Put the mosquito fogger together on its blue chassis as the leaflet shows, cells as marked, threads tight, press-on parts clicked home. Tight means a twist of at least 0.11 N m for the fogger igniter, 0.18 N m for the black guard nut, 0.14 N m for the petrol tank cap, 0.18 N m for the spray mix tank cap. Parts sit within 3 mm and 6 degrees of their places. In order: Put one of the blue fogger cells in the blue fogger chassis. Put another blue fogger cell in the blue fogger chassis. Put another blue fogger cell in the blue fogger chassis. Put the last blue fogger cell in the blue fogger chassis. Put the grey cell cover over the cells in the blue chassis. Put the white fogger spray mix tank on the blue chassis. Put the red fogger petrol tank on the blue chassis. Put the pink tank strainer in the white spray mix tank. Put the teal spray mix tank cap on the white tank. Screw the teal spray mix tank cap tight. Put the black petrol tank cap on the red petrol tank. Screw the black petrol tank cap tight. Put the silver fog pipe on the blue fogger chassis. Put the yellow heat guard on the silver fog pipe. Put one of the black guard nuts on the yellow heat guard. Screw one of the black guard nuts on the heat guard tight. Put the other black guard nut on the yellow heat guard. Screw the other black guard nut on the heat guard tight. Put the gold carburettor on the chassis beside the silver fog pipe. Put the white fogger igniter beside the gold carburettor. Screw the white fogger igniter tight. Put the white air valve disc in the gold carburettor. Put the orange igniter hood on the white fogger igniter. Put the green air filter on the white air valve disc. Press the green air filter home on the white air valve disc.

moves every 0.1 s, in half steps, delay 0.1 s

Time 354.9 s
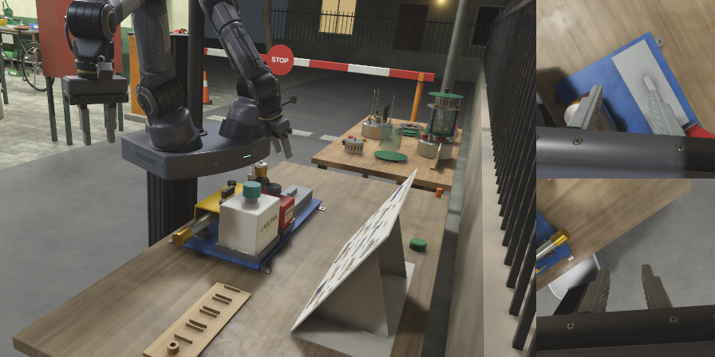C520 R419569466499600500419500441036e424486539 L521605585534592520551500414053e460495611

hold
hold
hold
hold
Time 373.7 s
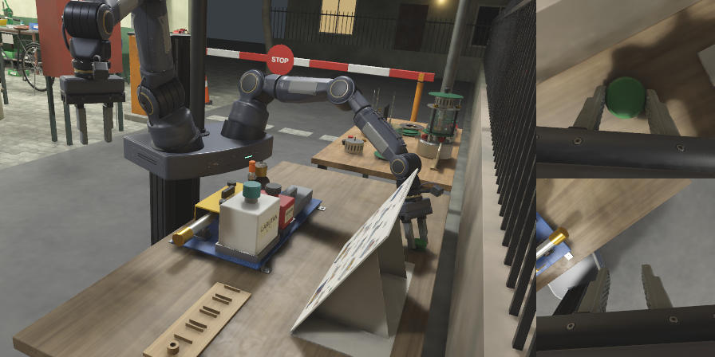C520 R418569466499600500419500442036e424486541 L619648528522591466417500445045e564555602

hold
L496492503500504500500
L486470506500516500500
L470446514500534500500
L438436533500558500500
L404438549499580502500
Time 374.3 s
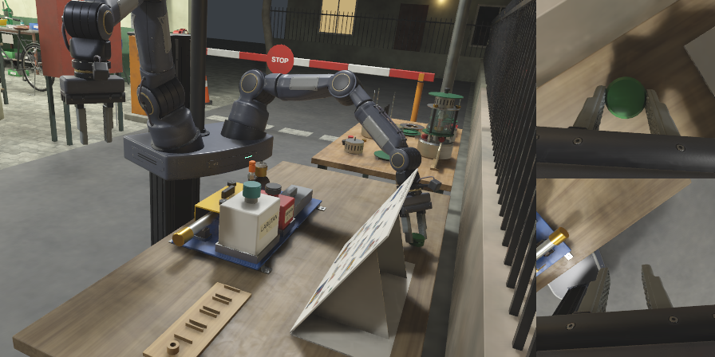C520 R418569466499600500419500442036e424486541 L616643529518591464411500455045e566549606

L383444559499592502500
L378454560499594502500
L376458564500594500500
L377458567500594500500
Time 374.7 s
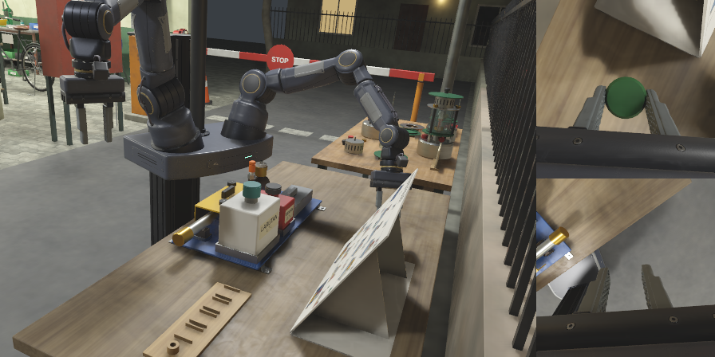C520 R418569466500600500419500442036e424486541 L594631540494591460401500516045e571536625

L379460567501594503500e507486556
L377460571501596503500e504488545
L379460572501594503500e498482530
L380458570502594501500e493478517
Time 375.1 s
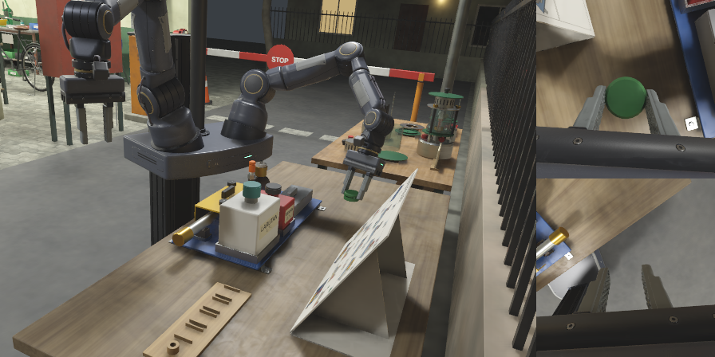C520 R418569466499600500419500442036e424486541 L571624553472591470428501569045e572530637

L381460571502594501500
L382460574500596500500
L385460573500594500500
L387458574502594501500
